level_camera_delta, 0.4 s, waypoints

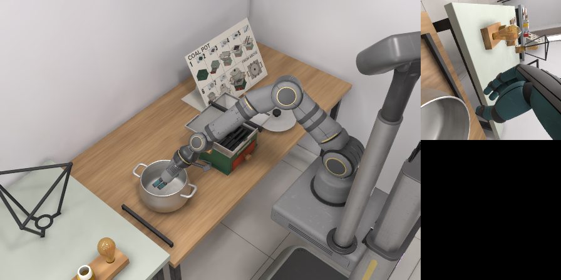R -167 1204 961, -40 86 33, -63 0 -78, 21, tips 13 23 105, 18 56 105, 3 56 105. Base. Camera 1396, 0 72 69, 100 0 0

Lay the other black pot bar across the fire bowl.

R444628432507502508499t500501499i500499500m500500500 B500500500
